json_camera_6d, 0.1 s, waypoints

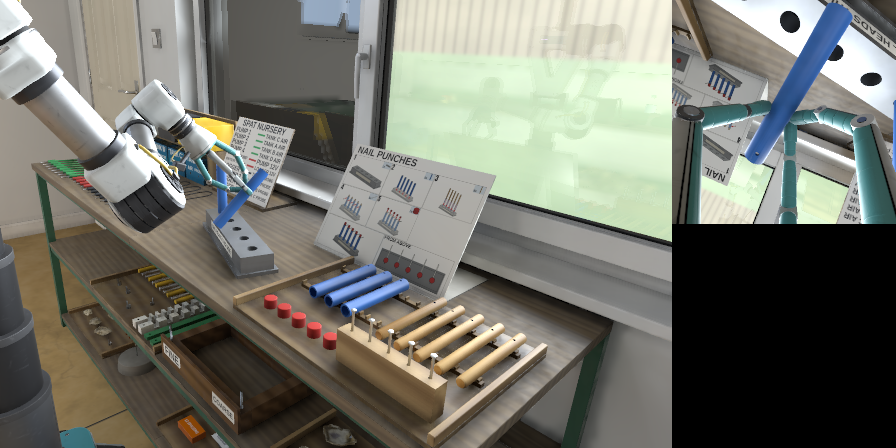R -227 -87 1226, 57 62 53, -45 -31 84, 17, tips 0 -22 198, 4 11 195, -3 11 194. Base. Camera 509, 4 -94 -34
{"arm": {"position": [-0.227, -0.087, 1.226], "rotation": [-0.685, 0.721, -0.107, -0.452, -0.305, 0.838], "gripper": 0.017, "thumb": [0.000, -0.022, 0.198], "index": [0.004, 0.011, 0.195], "middle": [-0.003, 0.011, 0.194]}, "base": [0.000, 0.000, 0.000]}

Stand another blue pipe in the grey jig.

{"arm": {"position": [-0.253, -0.094, 1.246], "rotation": [-0.666, 0.743, -0.065, -0.441, -0.321, 0.838], "gripper": 0.034, "thumb": [0.000, 0.015, 0.184], "index": [-0.024, -0.014, 0.177], "middle": [0.024, -0.014, 0.177]}, "base": [0.000, 0.000, 0.001]}
